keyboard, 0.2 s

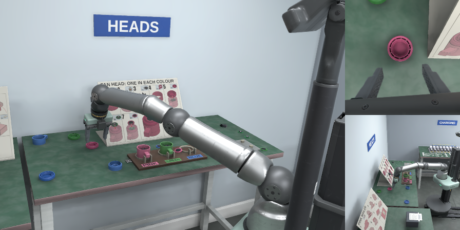R -294 582 1347, -15 96 24, 84 -1 55, 69. Base. Camera 644, 2 32 95, 100 -6 0

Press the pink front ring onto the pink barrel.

> a2 f4
